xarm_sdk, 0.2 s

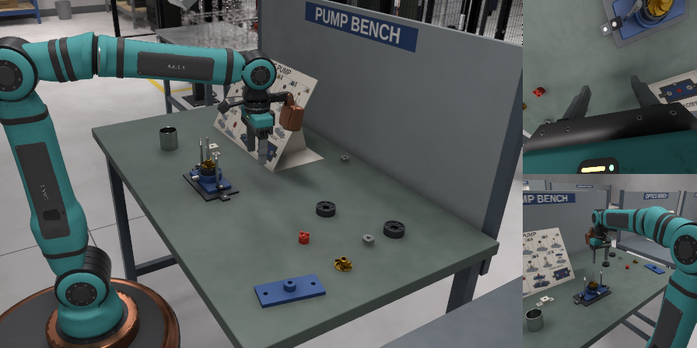R 513 -188 130, 0 1 -100, 24 97 1, 72. Camera -152 -1163 694, 51 72 -47, 82 -57 0
arm.set_servo_cartesian([513.4, -188.4, 130.4, 179.4, -0.2, 166.2])
arm.set_gripper_position(554)

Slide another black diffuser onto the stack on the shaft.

arm.set_servo_cartesian([545.4, -245.7, 112.2, 180.1, 0.0, 162.7])
